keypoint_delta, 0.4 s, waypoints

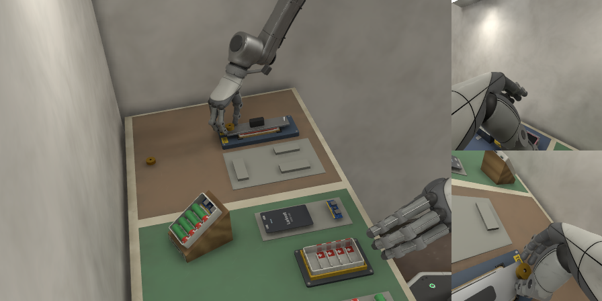R -81 895 1376, 0 100 0, -72 0 -69, 35, tips 14 25 134, 26 76 135, 6 76 135, -11 43 70. L 185 603 619, -80 59 13, 43 40 81, 104, tips 9 10 133, 25 -112 135, 7 -113 135, -11 -113 131. Base. Camera 944, -6 58 81, 99 10 0

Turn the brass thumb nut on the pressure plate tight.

R501500499455499517546500484t500500500i500500500m500500500r500500500 L499500500501500500501500500 B500500500
